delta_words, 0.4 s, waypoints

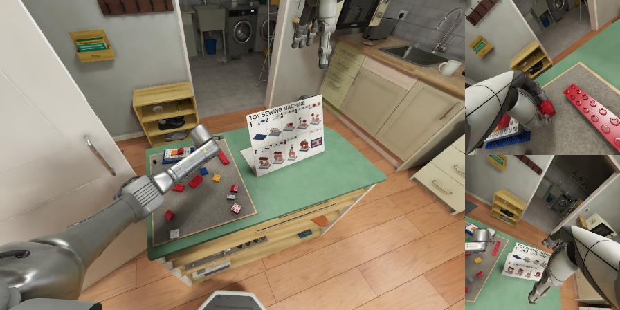R 168 147 441, 0 100 0, -11 0 99, 104, tips 9 -10 133, 25 112 135, 6 113 135, -11 113 131. L -154 705 669, -1 100 0, 35 0 -94, 29, tips 15 -27 134, 25 -72 136, 7 -72 135, -11 -43 71. Base. Camera 736, 0 74 67, 100 0 0

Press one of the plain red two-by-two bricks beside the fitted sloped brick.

R right 0 tipaway 0m500500500 L right 0 tipright 1 close 18t503467488i498517494m499515493r500500497 B500499500
